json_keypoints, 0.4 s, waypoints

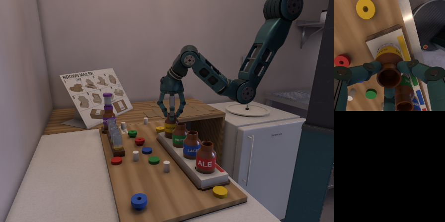R 360 309 1049, 0 -1 -100, -98 -17 0, 31, tips 0 -24 152, 19 11 152, -22 13 152. Base. Camera -162 963 1314, 62 -73 -28, -77 -64 0
{"arm": {"points": [360.7, 310.3, 1169.4, 385.7, 313.7, 1049.4, 335.2, 304.8, 1049.5], "thumb": [0.0, -23.6, 152.4], "index": [19.5, 11.2, 152.0], "middle": [-22.3, 12.9, 152.2]}, "base": [0.0, 0.0, 0.000]}

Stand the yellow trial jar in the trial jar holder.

{"arm": {"points": [360.2, 310.0, 1160.4, 378.2, 312.2, 1040.4, 341.9, 305.8, 1040.5], "thumb": [0.0, -7.7, 145.5], "index": [1.7, 0.4, 142.2], "middle": [-3.5, 1.0, 142.5]}}
